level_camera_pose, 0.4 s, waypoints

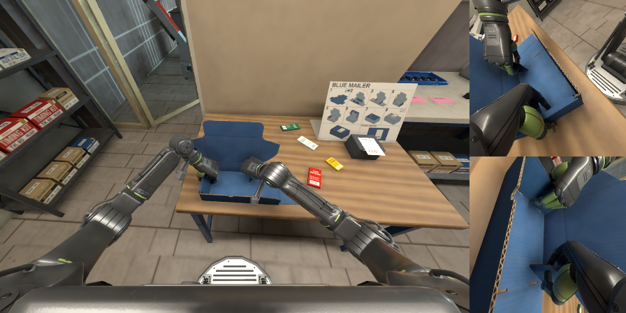R 79 584 387, 25 89 37, -82 -1 58, 0, tips 17 37 105, 19 51 108, 6 45 62, -11 43 56, -22 42 51. L -120 593 355, -21 98 2, -98 -21 3, 14, tips 15 -26 125, 15 -67 126, 6 -43 74, -10 -41 65, -21 -39 60. Base. Head 0 50. Camera 623, 0 77 64, 100 0 0
R520646347525589537418499558000t500500500i500500500m500500500r500500500l500500500 L470648339479598502402479503014t500500500i500500500m500500500r500500500l500500500 B500500500 E500500

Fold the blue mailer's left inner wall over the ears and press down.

R520648346525590536418500558000t503519488i504482486m500500501l501499500 L469649339479598501402479502008t500496499i500506499m500499500r500501502
